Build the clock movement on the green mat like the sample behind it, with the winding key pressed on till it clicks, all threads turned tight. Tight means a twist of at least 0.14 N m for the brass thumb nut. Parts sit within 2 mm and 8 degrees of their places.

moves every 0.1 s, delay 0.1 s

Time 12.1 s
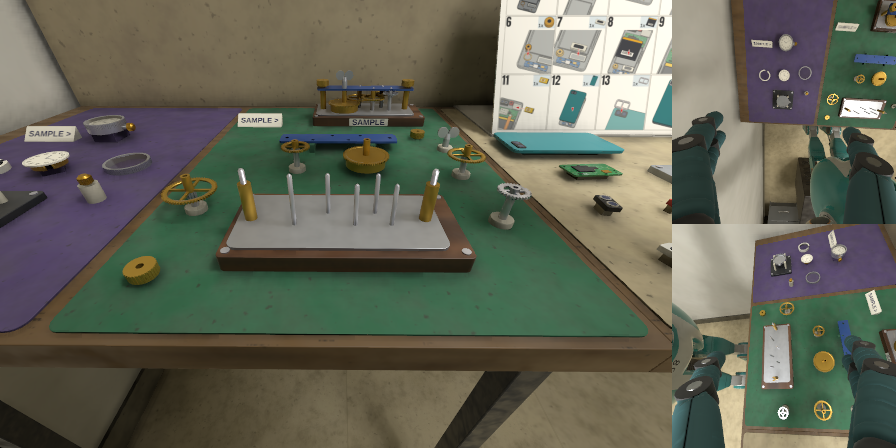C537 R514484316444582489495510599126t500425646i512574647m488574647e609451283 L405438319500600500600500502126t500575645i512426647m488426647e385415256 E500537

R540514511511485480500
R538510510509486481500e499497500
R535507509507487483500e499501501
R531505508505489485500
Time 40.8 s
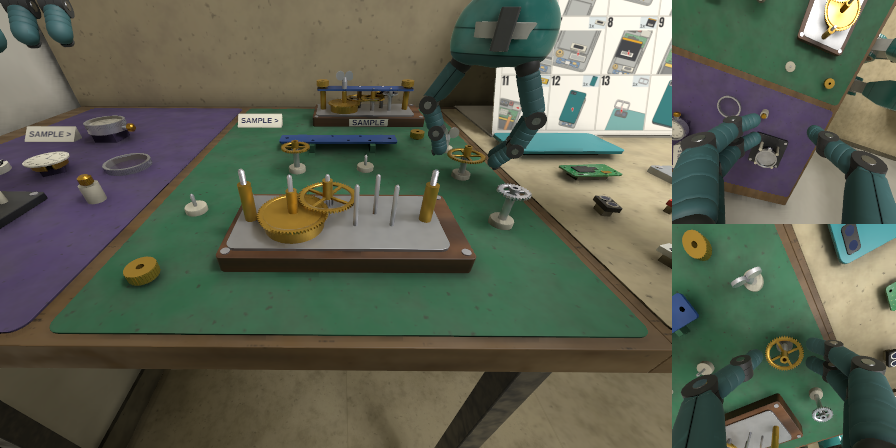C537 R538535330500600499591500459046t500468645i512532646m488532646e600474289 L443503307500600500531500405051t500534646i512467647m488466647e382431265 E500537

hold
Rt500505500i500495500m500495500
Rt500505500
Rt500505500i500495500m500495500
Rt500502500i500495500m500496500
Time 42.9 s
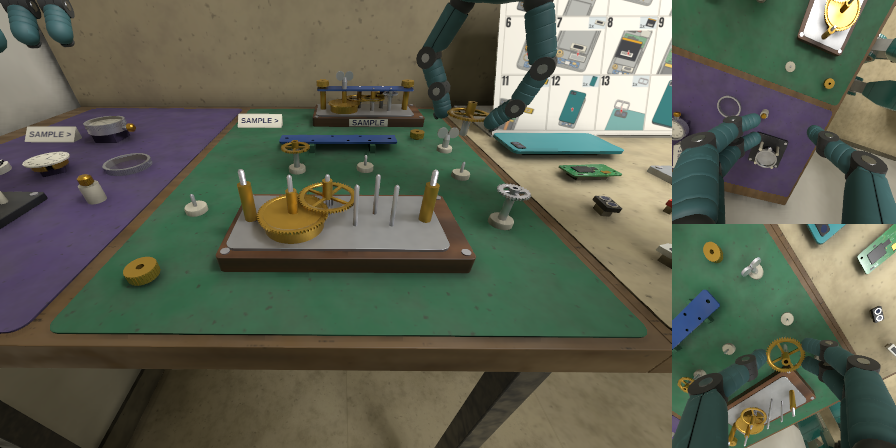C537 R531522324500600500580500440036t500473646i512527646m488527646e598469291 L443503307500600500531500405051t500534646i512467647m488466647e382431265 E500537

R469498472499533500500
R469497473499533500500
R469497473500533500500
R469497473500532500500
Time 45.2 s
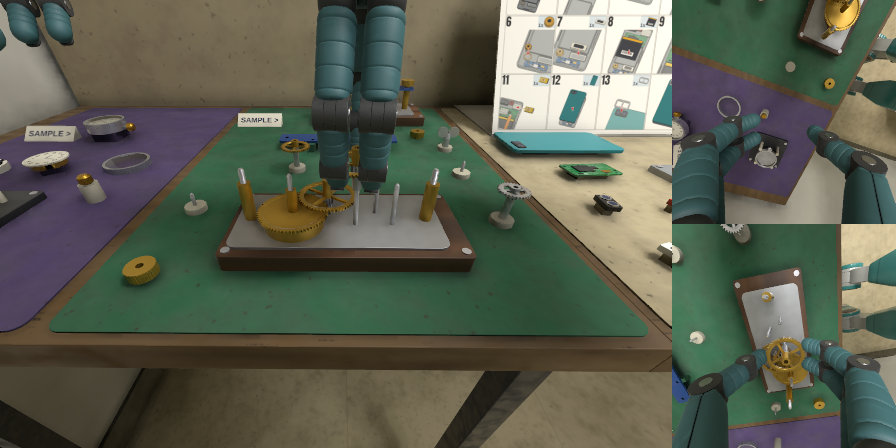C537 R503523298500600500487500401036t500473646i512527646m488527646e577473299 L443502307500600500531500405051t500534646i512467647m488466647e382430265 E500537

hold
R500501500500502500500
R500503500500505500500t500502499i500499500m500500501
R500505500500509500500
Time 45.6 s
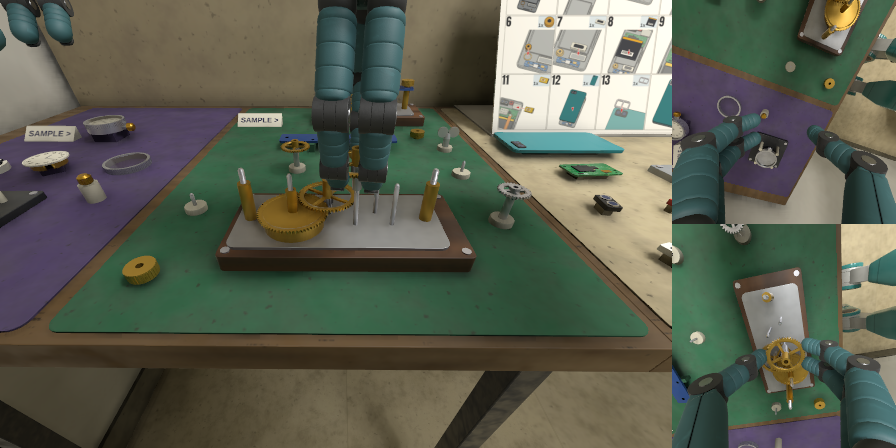C537 R503523298500600500486500401036t500473646i512527646m488527646e577473299 L443502307500600500531500405051t500534646i512467647m488466647e382430265 E500537

R500506500500511500500
R500506500500512500500
R500506500500510500500
R500510500500506500500
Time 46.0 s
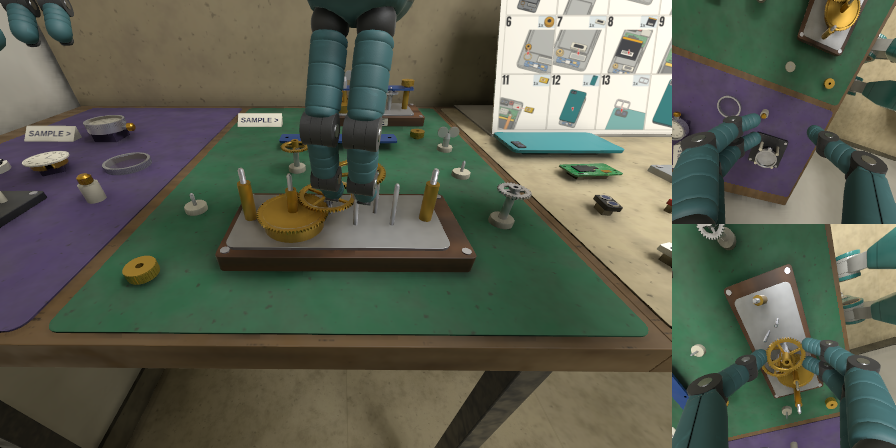C537 R503525298500600500474500404036t500474645i512527646m488528647e577475298 L443502307500600500531500405051t500534646i512467647m488466647e382430265 E500537

R500513500
R500513500
R500511500t500501500i500499500
hold
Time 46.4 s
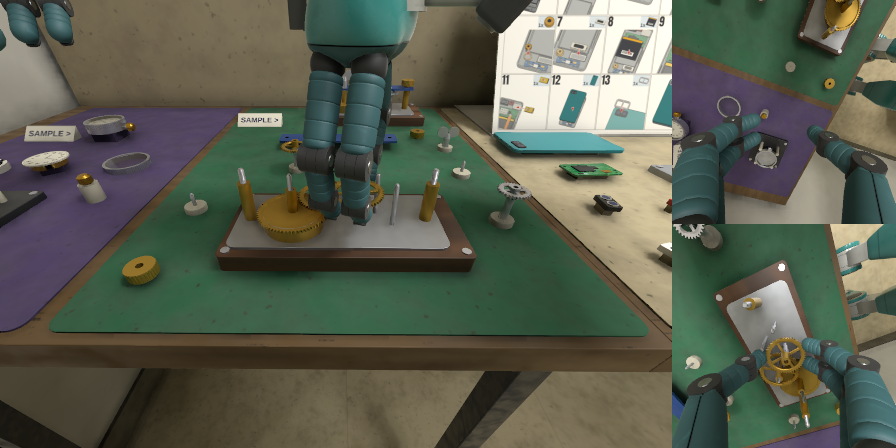C537 R503530298500600500466500406036t500474645i512527646m488527647e577477298 L443502307500600500531500405051t500534646i512467647m488466647e382430265 E500537

R500502500t500499500i500501500m500501500
Rt500498500i500503500m500503500
hold
Ri500501500m500502500
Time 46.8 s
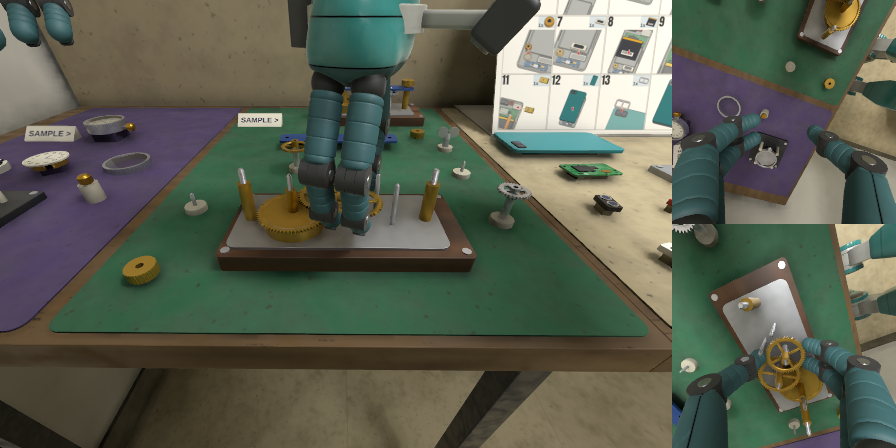C537 R503532298500600500466500406038t500472645i512528646m488528647e577478298 L443502307500600500531500405051t500534646i512467647m488466647e382430265 E500537

Rt500499500
Rt500499500
Rt500499500
Rt500499500
Rm500499499
R500498500
R500491500
R499482502500499500500
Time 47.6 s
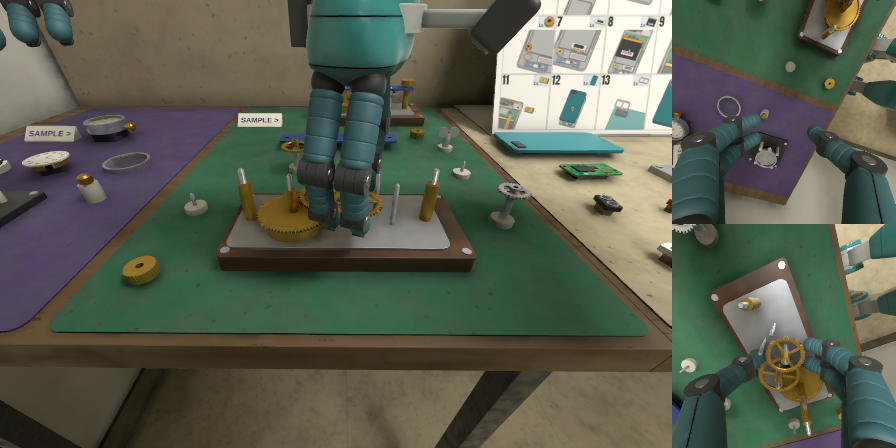C537 R503532298500600500466500406042t500470645i512529647m488529647e577478298 L443502307500600500531500405051t500534646i512467647m488466647e382430265 E500537

R495474511500495500500
R489472523500490500500t500499500i500501500m500501500
R482484536500484500500
R477498546500479500500
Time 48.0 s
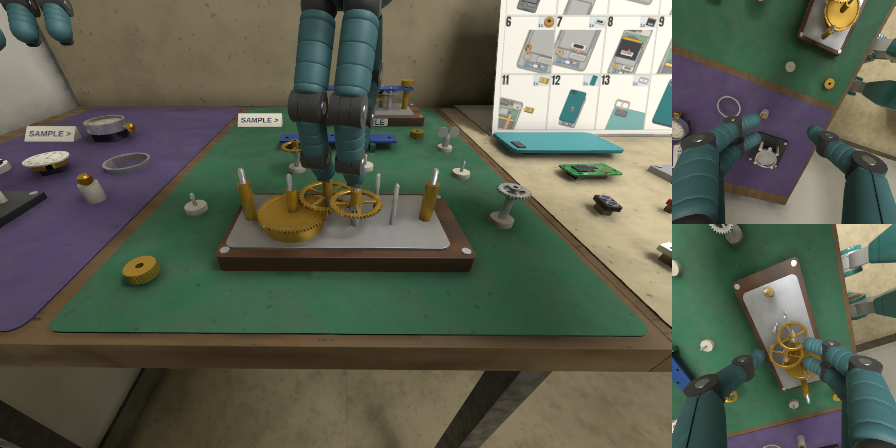C537 R500522303500600500473500404042t500470645i512529647m488529646e575472299 L443502307500600500531500405051t500534646i512467647m488466647e382430265 E500537

R476506550500477500500
R477507549501478501500
R480506543501481501500
R483504535501484500500 L500500500
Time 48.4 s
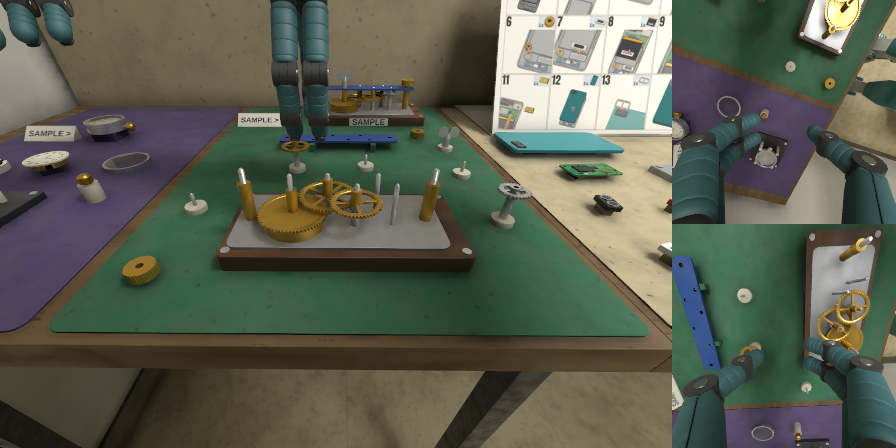C537 R490523323500600499505499400043t500469645i512530647m488529646e562470301 L443502307500600500531500405051t500534646i512467647m488466647e382430265 E500537

R489503523501489500500
R494502512501494500500
R498501505
hold
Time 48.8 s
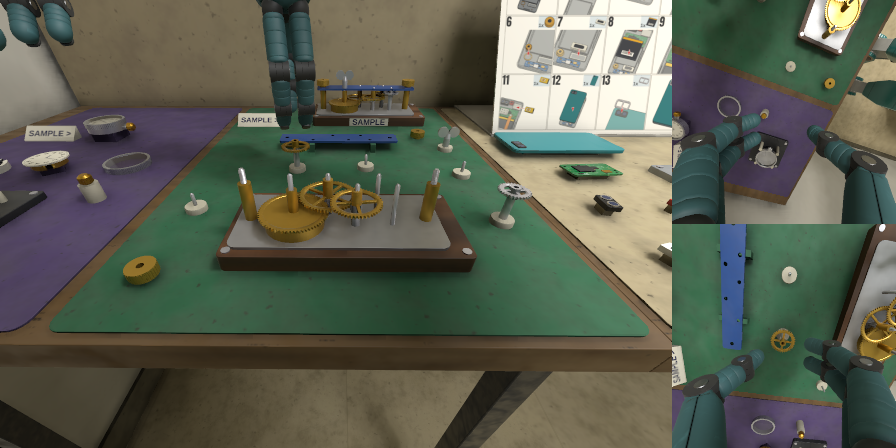C537 R485524333501600499522499402043t500469645i512530647m488529646e552469301 L443502307500600500531500405051t500534646i512467647m488466647e382430265 E500537

hold
hold
hold
R501508500t500501500i500499500
R501515500m500499500
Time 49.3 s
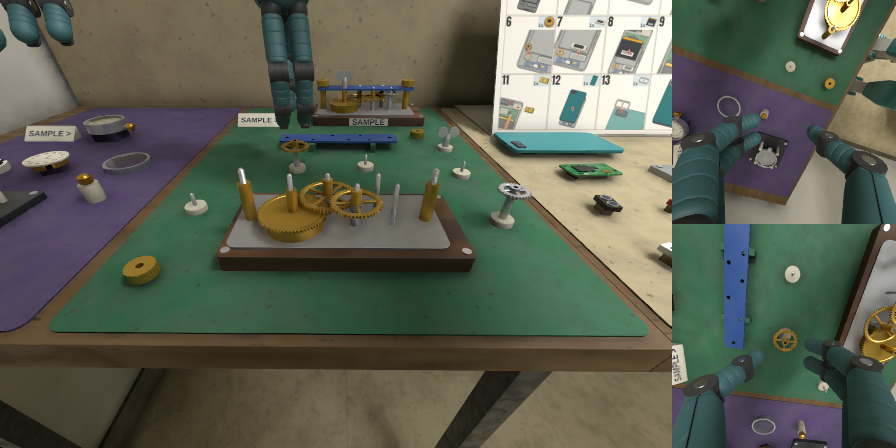C537 R485524334501600500522500403043t500469645i512530647m488529646e552469301 L443502307500600500531500405051t500534646i512467647m488466647e382430265 E500537

R501519500m500500501
R501518500t500501500i500499500m500499500
R501516500t500501500i500499500
R500512500
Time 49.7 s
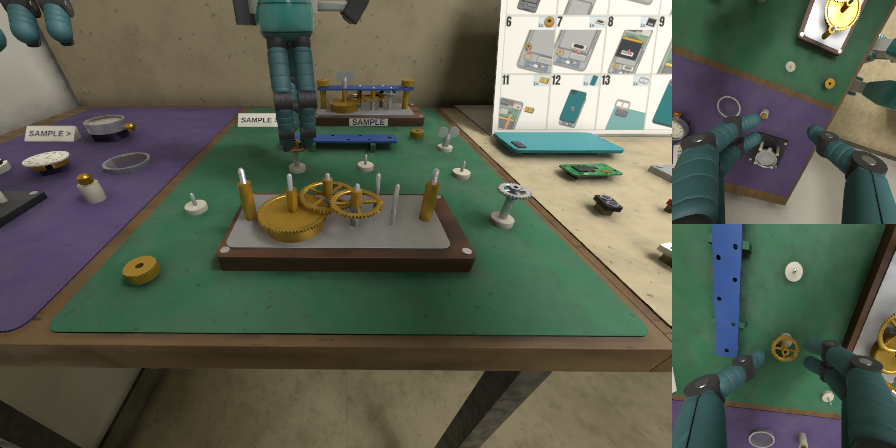C537 R485531334501600500522500403042t500470645i512529647m488529647e552472301 L443502307500600500531500405051t500534646i512467647m488466647e382430265 E500537

R500506500t500501500i500499500m500499500
Rt500502500i500497500m500497500
Ri500499500m500499500
Rt500503500i500497500m500498500
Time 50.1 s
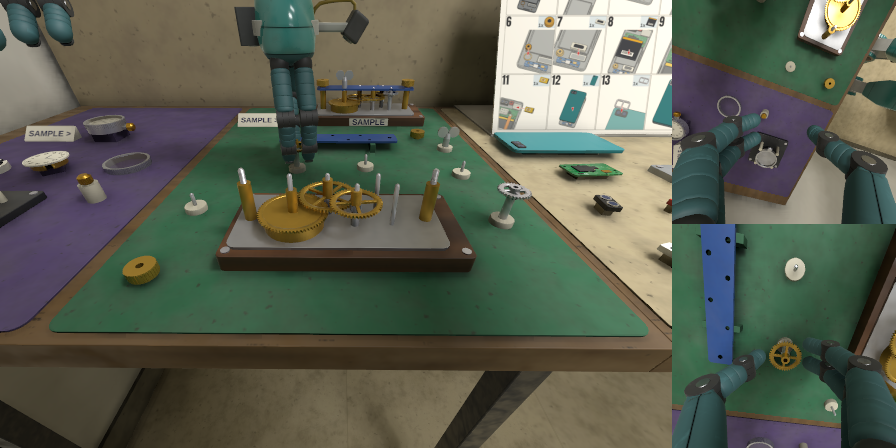C537 R486534333501600500522500403038t500472645i512527646m488527646e552474300 L443502307500600500531500405051t500534646i512467647m488466647e382430265 E500537

Rt500504500i500495500m500496500
Rt500504500
Rt500504500i500495500m500496500
Rt500504500i500495500m500496500
Rt500504500i500495500m500496500
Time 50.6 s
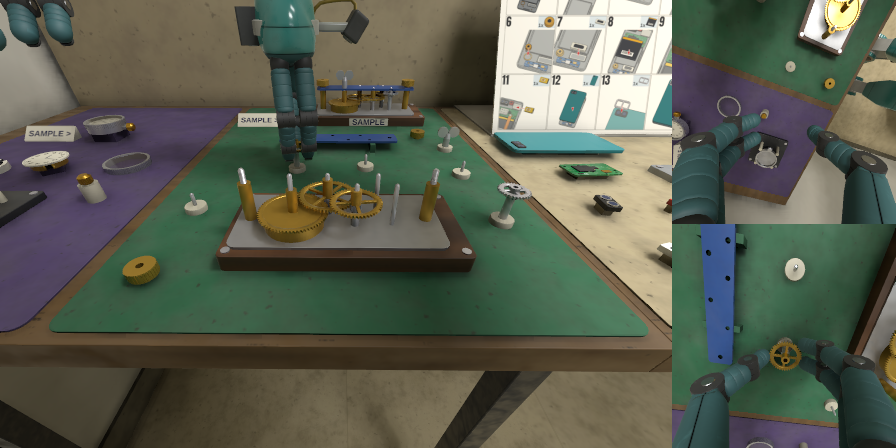C537 R486534333501600500522500403029t500476645i512522646m488523646e552474300 L443502307500600500531500405051t500534646i512467647m488466647e382430265 E500537

Rt500501500i500499500m500501500
Rm500500499
hold
Rt500502499i500499499m500498500
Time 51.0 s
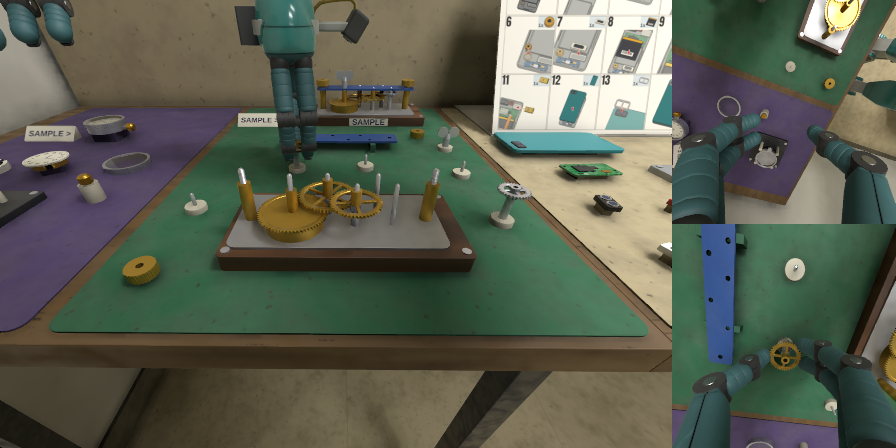C537 R486534333501600500522500403028t500477646i512521647m488523646e552474300 L443502307500600500531500405051t500534646i512467647m488466647e382430265 E500537

hold
hold
R500495500i500498500
R500491500
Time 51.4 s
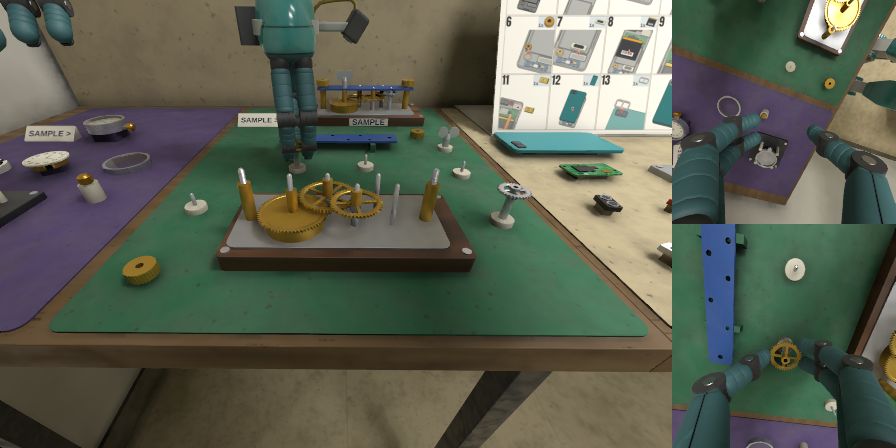C537 R486534333501600500522500403027t500477645i512521646m488523647e552474300 L443502307500600500531500405051t500534646i512467647m488466647e382430265 E500537

R500487500
R500485499
R502477497500499500500
R506471491500496500500
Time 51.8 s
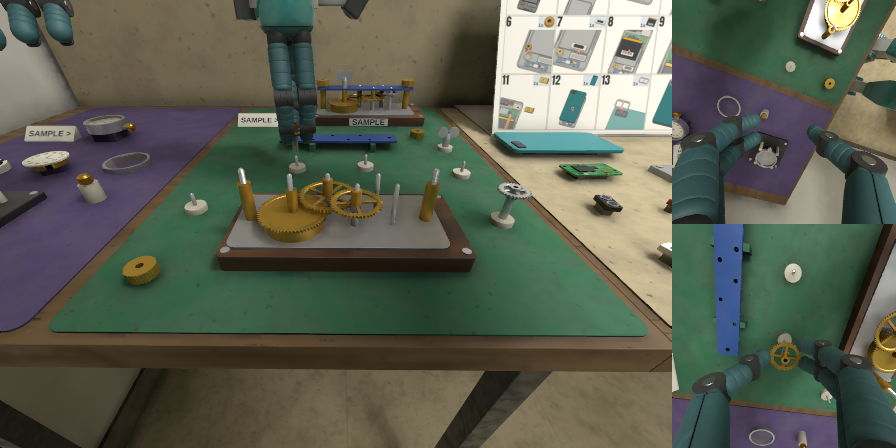C537 R486528333501600500522500403027t500477645i512521647m488522647e553471301 L443502307500600500531500405051t500534646i512467647m488466647e382430265 E500537

R515477477500491500500
R525488464500486500500
R530494458500483500500
R529495457499482500500
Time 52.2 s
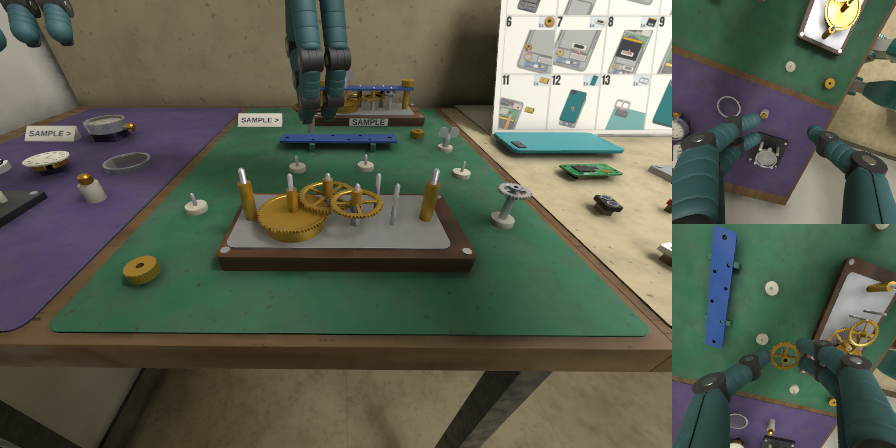C537 R493519322500600501537501407027t500477645i512521647m488522647e563468301 L443502307500600500531500405051t500534646i512467647m488466647e382431265 E500537

R528496458499483500500
R525497461499485500500
R519502471499489500500
R512506483499493500500
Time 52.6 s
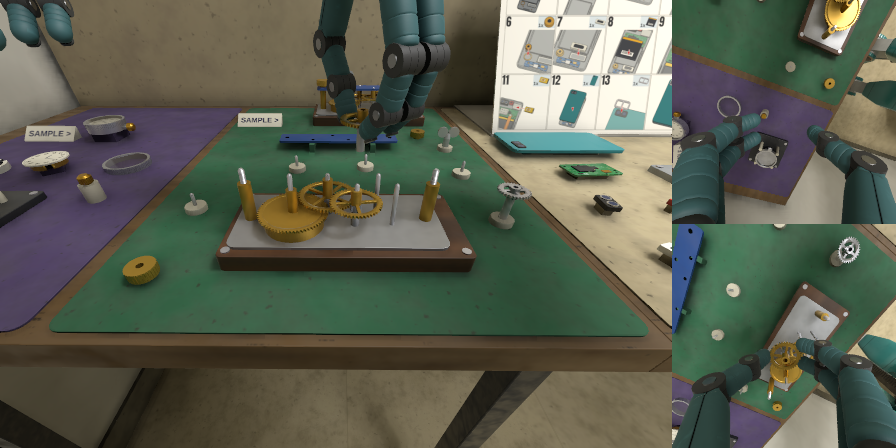C537 R505518306500600501558501418027t500477645i512521647m488522647e578468299 L443502307500600500531500405051t500534646i512467647m488466647e382431265 E500537

R506507492
hold
R499502500
hold
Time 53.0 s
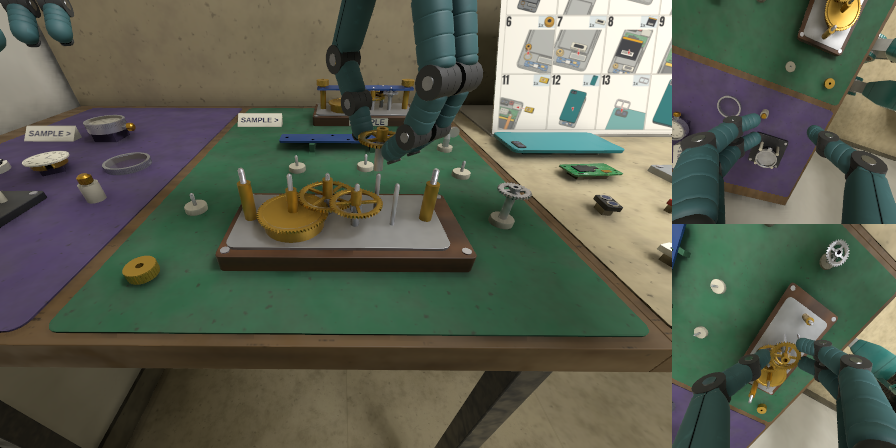C537 R507520303499600500561501421027t500477645i512521647m488522647e582469298 L443502307500600500531500405051t500534646i512467647m488466647e382430265 E500537

hold
R500500500500499500500
hold
hold
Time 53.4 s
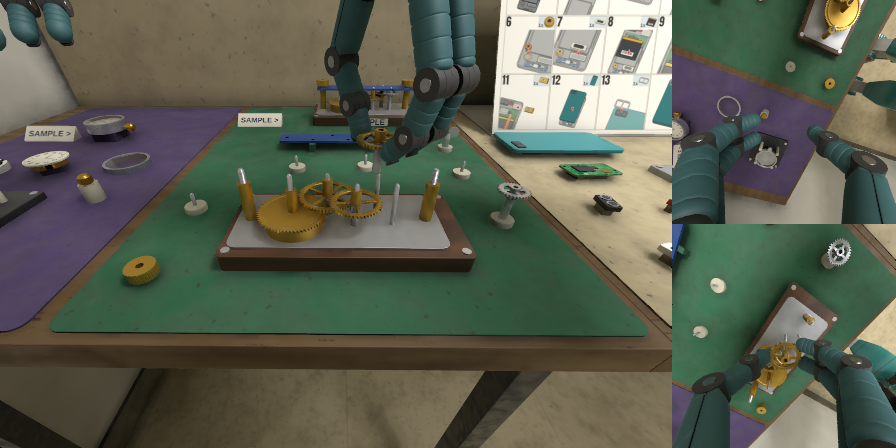C537 R507520303500600500562500421027t500477645i512521647m488522647e582469298 L443502307500600500531500405051t500534646i512467647m488466647e382430265 E500537

R501501500
R502502499
R502504499
R501504500
hold
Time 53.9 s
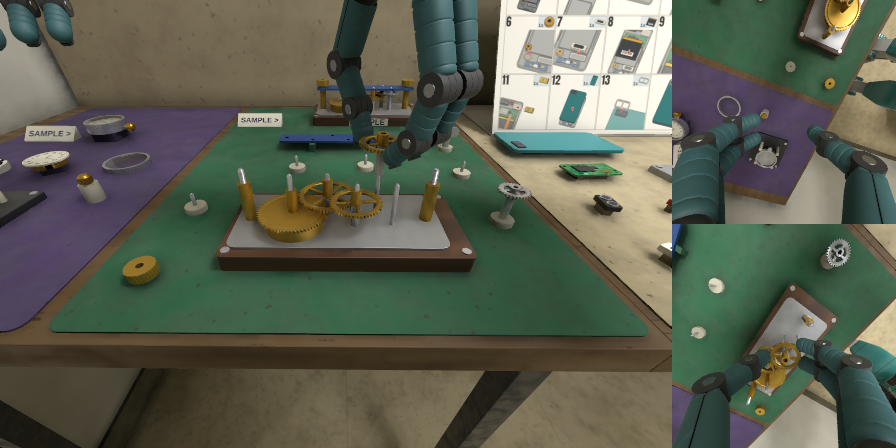C537 R508521302500600500562501421027t500477645i512521647m488522647e582470298 L443502307500600500531500405051t500534646i512467647m488466647e382430265 E500537

R500501500
hold
hold
R500503500500503500500
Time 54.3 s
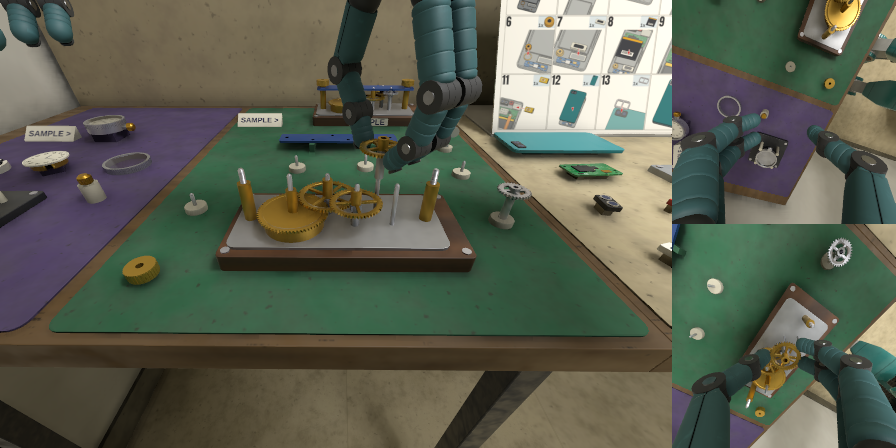C537 R508522302500600500562501421027t500477645i512521647m488522647e583470297 L443502307500600500531500405051t500534646i512467647m488466647e382430265 E500537

R500507500500505500500
R500510500500506500500
R500511501500505500500
R500511501500503500500
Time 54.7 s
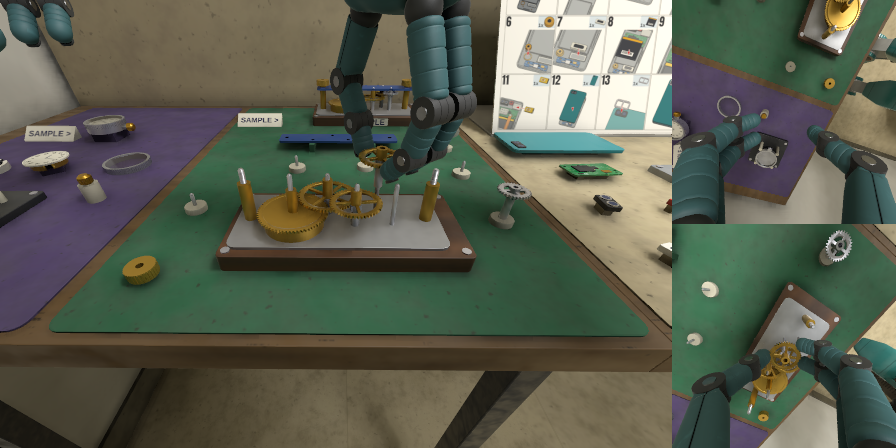C537 R508524302499600500557501418027t500477645i512521647m488522647e583472297 L443502307500600500531500405051t500534646i512467647m488466647e382430265 E500537

R500510500t500501500i500499500
R500506500m500499500
R500502500t500499500i500501500m500501500
Rt500498500i500502500m500503500
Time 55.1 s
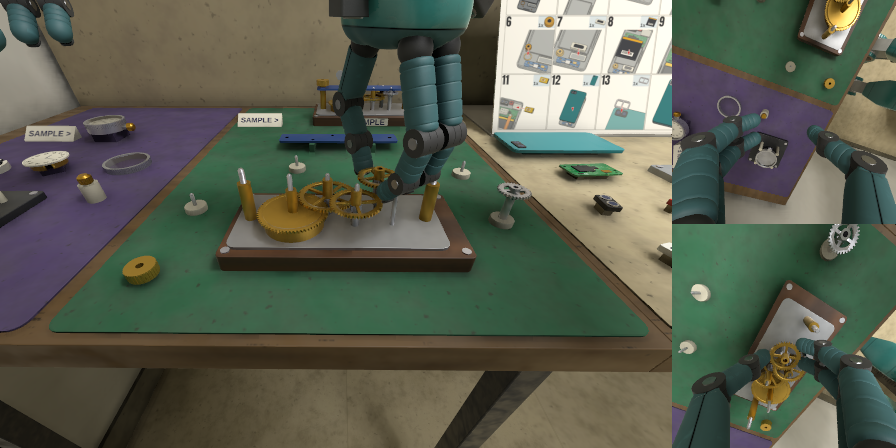C537 R508528302499600500555500416028t500477645i512521647m488522647e583474297 L443502307500600500531500405051t500534646i512467647m488466647e382430265 E500537

Rt500497500i500503500
Rt500498500
Ri500503500
Ri500502500
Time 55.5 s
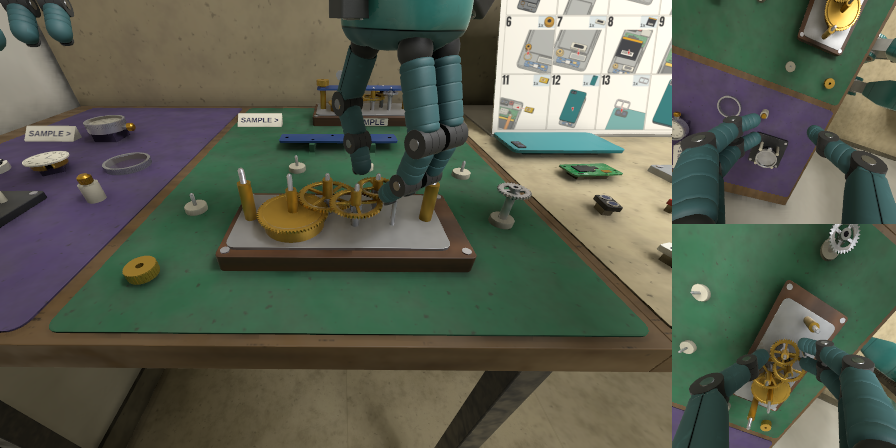C537 R508528302499600500555501416033t500474646i512523647m488525647e583474297 L443502307500600500531500405051t500534646i512467647m488466647e382430265 E500537

hold
hold
R500491500
R500480500
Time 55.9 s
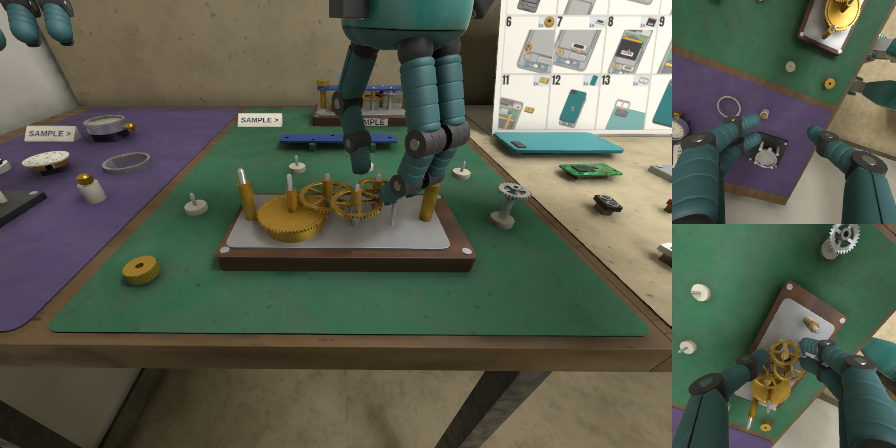C537 R508528302499600500555500416034t500474646i512525647m488525647e583474297 L443502307500600500531500405051t500534646i512467647m488466647e382430265 E500537

R502467500
R508462500500501499500
R525477502500505500500
R542499503500509500500
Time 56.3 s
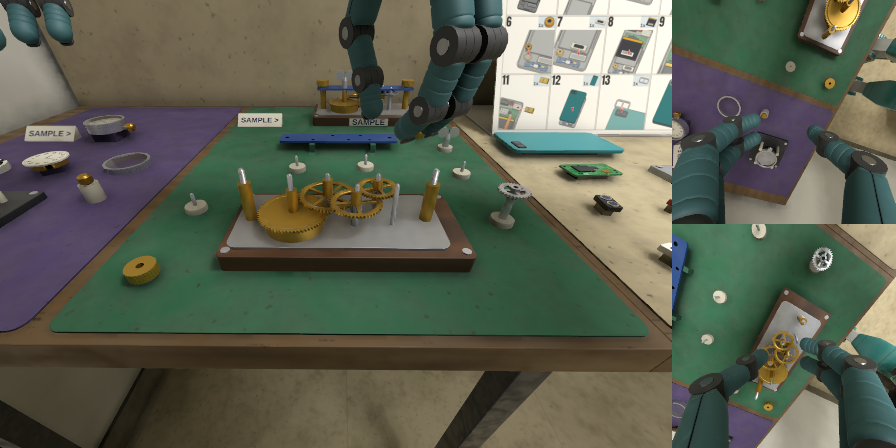C537 R510514303500600501554501416034t500474646i512525647m488525647e584467297 L443502307500600500531500405051t500534646i512467647m488466647e382430265 E500537

R552514504499511500500
R550518504499511500500
R542516503500509499500
R532512502500507499500
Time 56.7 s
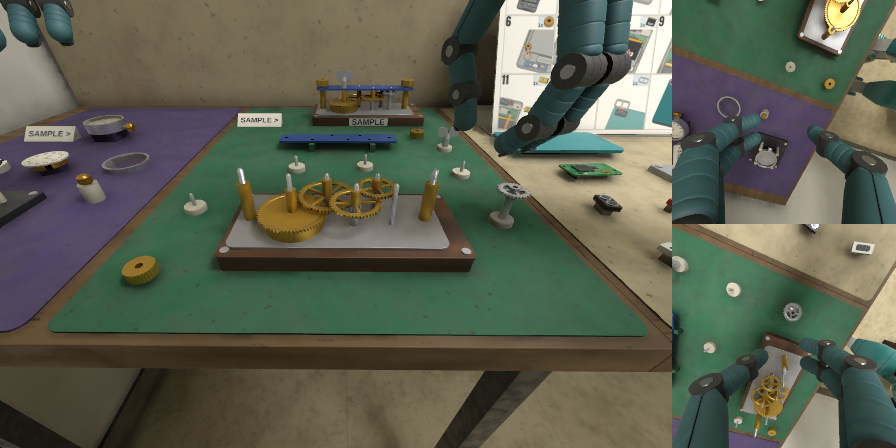C537 R531520305500600500540500408034t500474646i512525647m488525647e602468289 L443502307500600500531500405051t500534646i512467647m488466647e382430265 E500537

R521508502
R511505501500502500500
R504502500
hold
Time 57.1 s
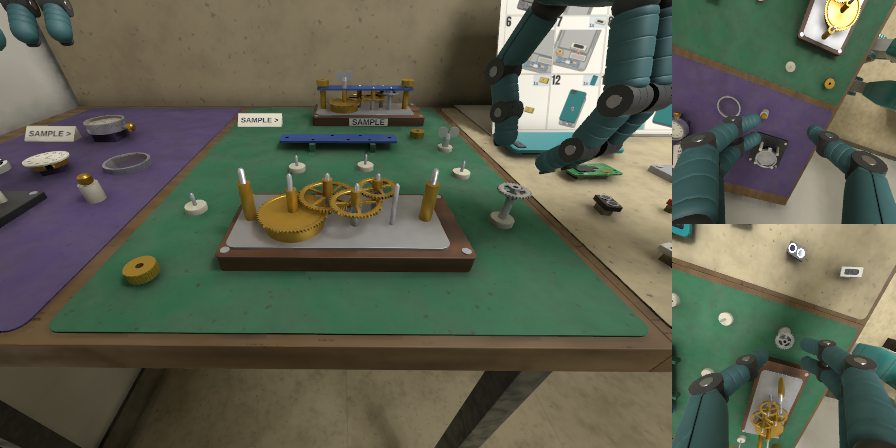C537 R539523305500600500535500406034t500474646i512525647m488525647e610468283 L443502307500600500531500405051t500534646i512467647m488466647e382430265 E500537

R500500500
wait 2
R500507501t500502499i500498499m500498499e500500500
R500514501
R500518501t500501500m500499500
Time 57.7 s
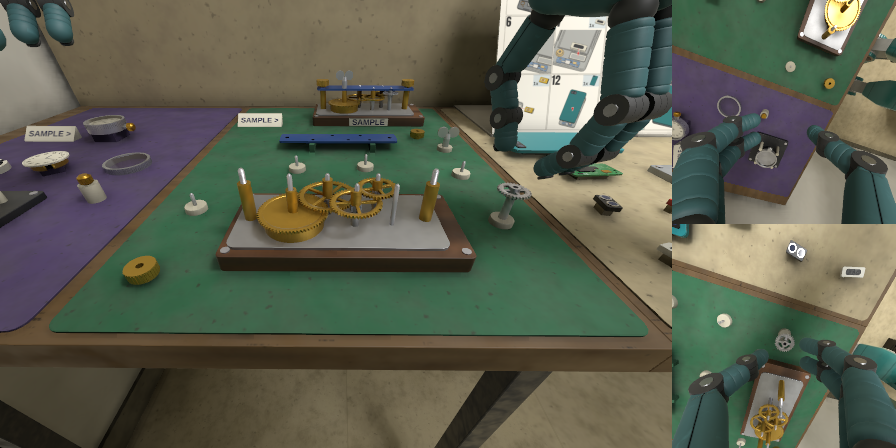C537 R539524305500600500535500406034t500474645i512525647m488525647e611468282 L443502307500600500531500405051t500534646i512467647m488466647e382430265 E500537

R500518500t500501500i500499500
R500516500
R500511500i500499500
R500506500m500499500
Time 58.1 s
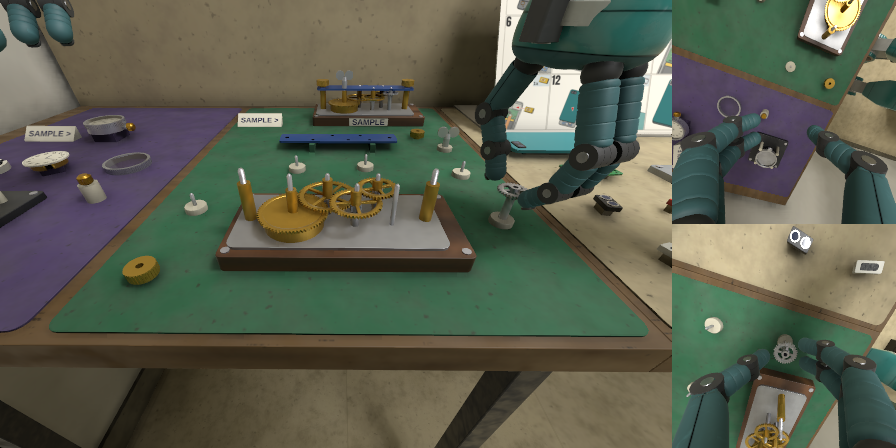C537 R539532306500600500535500406031t500476645i512523646m488524646e610472282 L443502307500600500531500405051t500534646i512467647m488466647e382431265 E500537

Rt500502500i500498500m500497500
Rt500501500i500499500m500499500
Rt500502500i500498500m500497500
Rt500504500i500496500m500495500
hold
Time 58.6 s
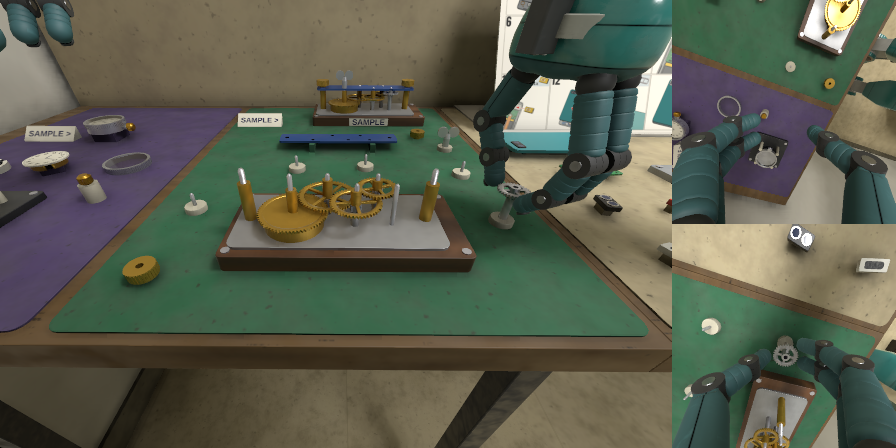C537 R539533306500600500535500406027t500478645i512522646m488522646e610473282 L443502307500600500531500405051t500534646i512467647m488466647e382430265 E500537

Rt500504500i500496500m500495500
Rt500504500i500496500m500495500
Rt500501500i500496500m500498500
Rt500499500i500496500m500501500
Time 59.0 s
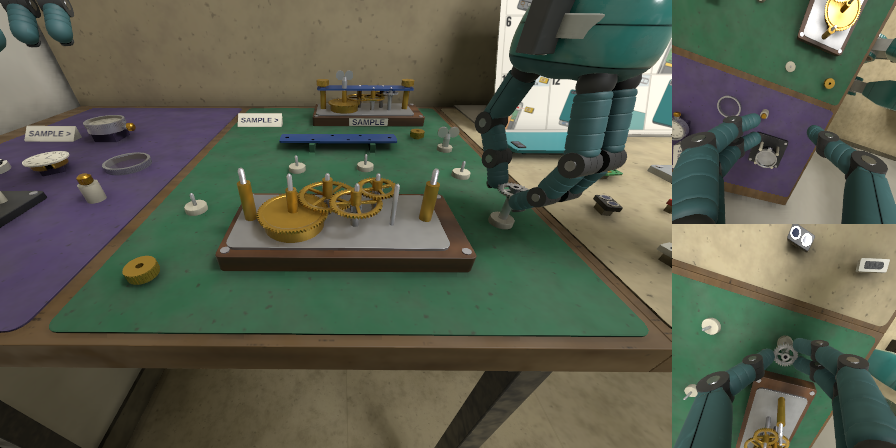C537 R539533305500600500535500406019t500481645i512517646m488517647e610473282 L443502307500600500531500405051t500534646i512467647m488466647e382430265 E500537

Rt500501500i500500499m500498500
Ri500501500m500498499
Rt500503499
hold
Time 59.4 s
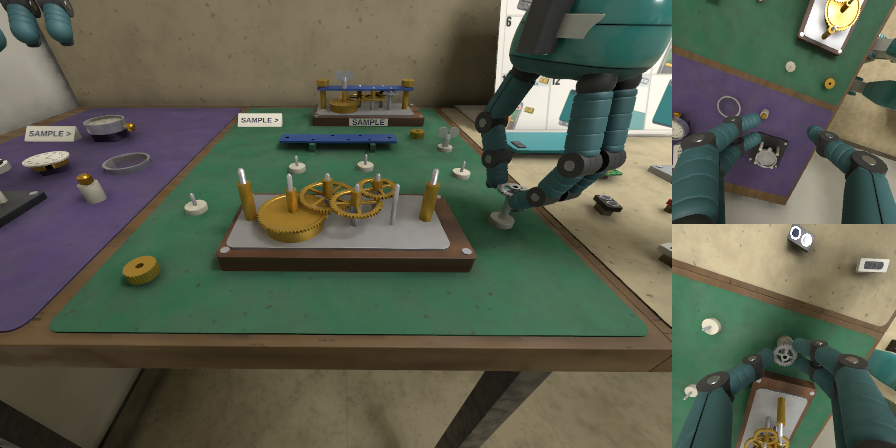C537 R539533306500600500535500406019t500481646i512517646m488517647e610473282 L443502307500600500531500405051t500534646i512467647m488466647e382430265 E500537

Rm500499500
Ri500499500
R500499500
R500495500
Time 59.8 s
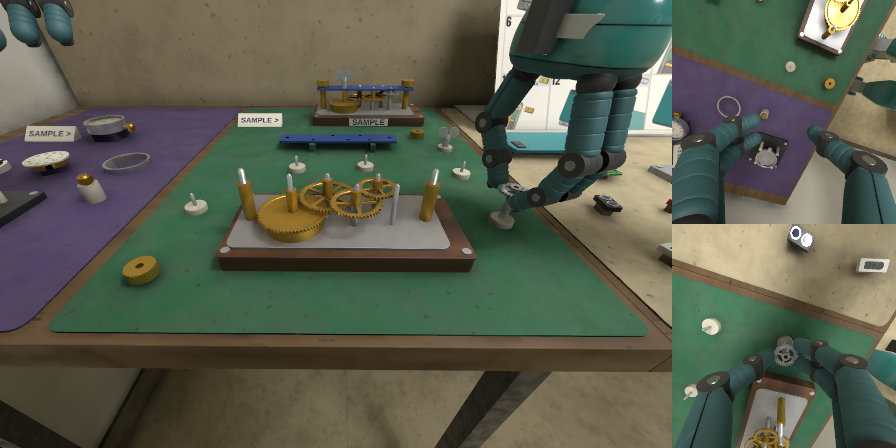C537 R539533306500600500535500406019t500481645i512518647m488518647e610473282 L443502307500600500531500405051t500534646i512467647m488466647e382430265 E500537

R500490500
R500485501
R498481500
R491473498500501500500
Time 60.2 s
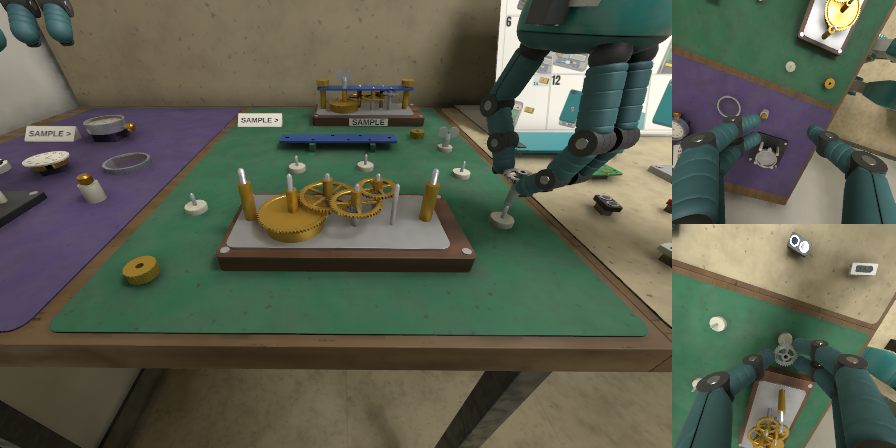C537 R539528306500600500535500406019t500481645i512518647m488518647e610471282 L443502307500600500531500405051t500534646i512467647m488466647e382430265 E500537

R482468495500503500500
R467471492500506500500
R454479489499508499500
R448486488499509499500
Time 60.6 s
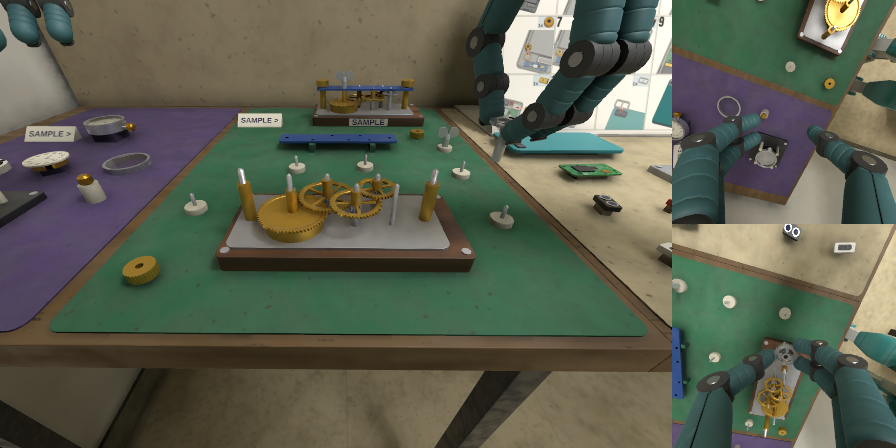C537 R529516303500600500529500404019t500481645i512518647m488518647e604466287 L443502307500600500531500405051t500534646i512467647m488466647e382430266 E500537

R451492488500509500500e455496523
R467506491500506500500e470502513
R484518496e486509505
R495517499
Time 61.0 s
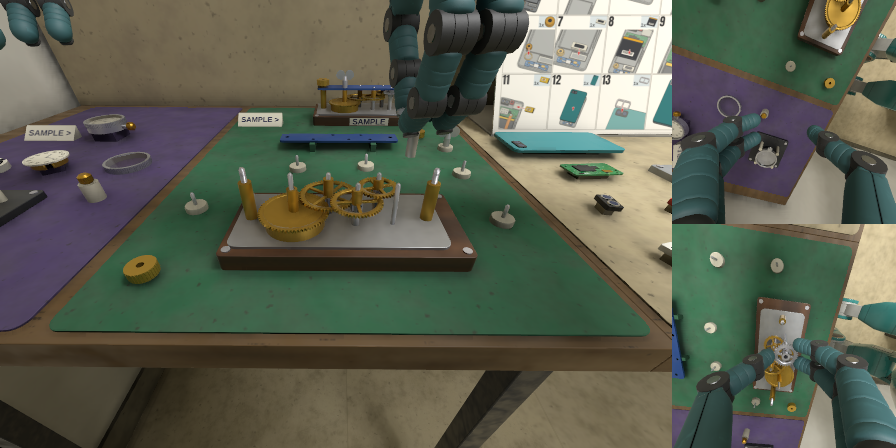C537 R512515298501600500518500402019t500481645i512518647m488518647e586466297 L443502307500600500531500405051t500534646i512467647m488466647e382431265 E500537

R499509500
R500502500
hold
hold
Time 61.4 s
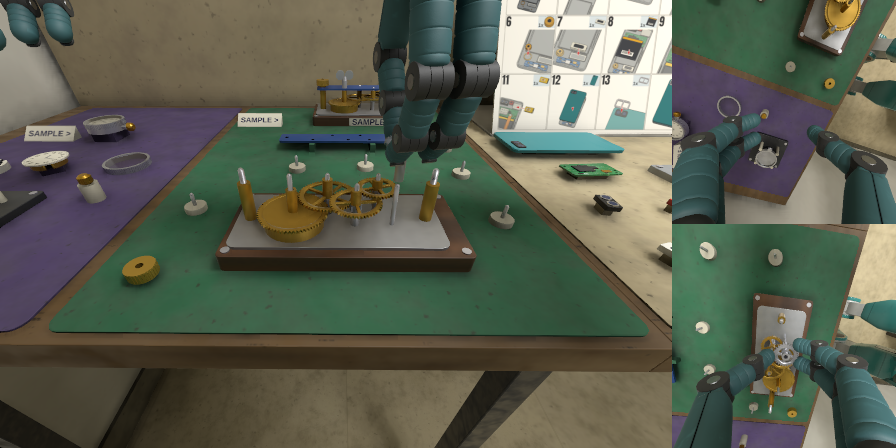C537 R511519298501600500519500402019t500481645i512518647m488518647e585468297 L443502307500600500531500405051t500534646i512467647m488466647e382430265 E500537

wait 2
R500502500
R500504500
R500504500
R500504500
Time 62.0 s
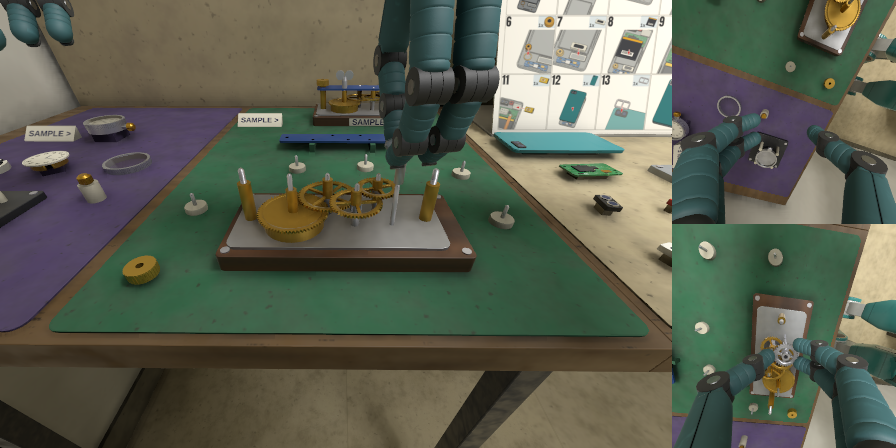C537 R511520298501600500519500402019t500481645i512518647m488518647e585469297 L443502307500600500531500405051t500534646i512467647m488466647e382430265 E500537

hold
hold
hold
R499501500500504500500
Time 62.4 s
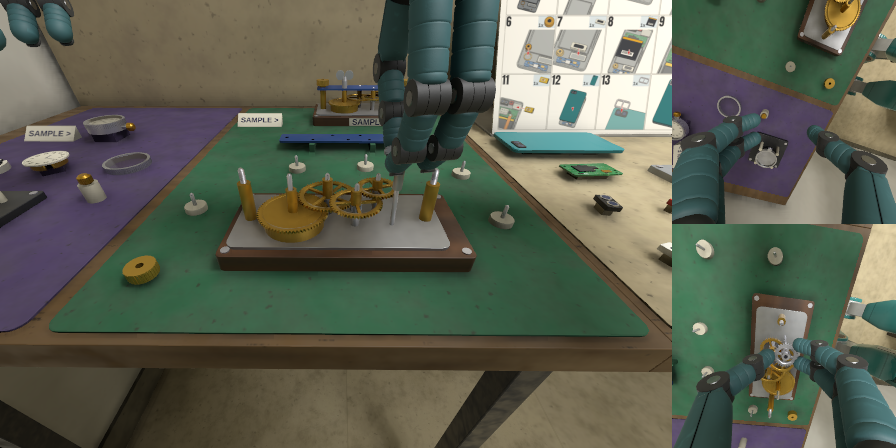C537 R511521298501600500519500402019t500481645i512518647m488518647e585469297 L443502307500600500531500405051t500534646i512467647m488466647e382430265 E500537

R500503500500508500500
R500505500500512500500
R500507500500515500500
R500507500500514500500
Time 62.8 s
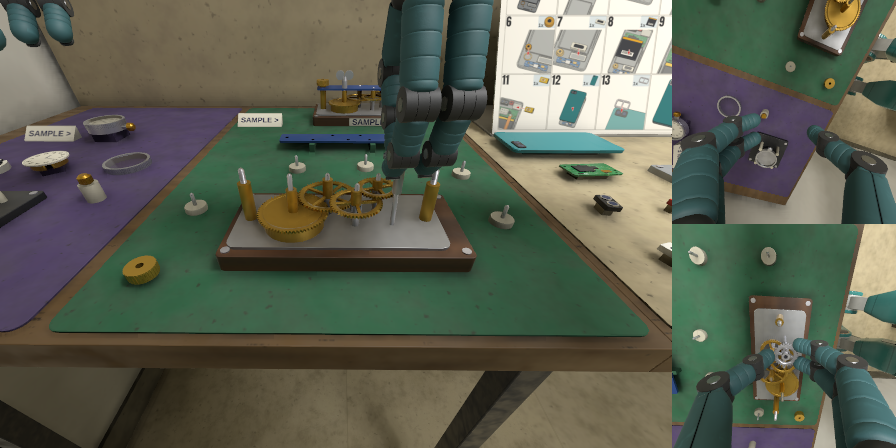C537 R511522298501600500508500400019t500481645i512518647m488518647e585470297 L443502307500600500531500405051t500534646i512467647m488466647e382430265 E500537

R500508500500510500500
R500510500500505500500
R500512500500502500500t500501500
Rt500501500m500499500
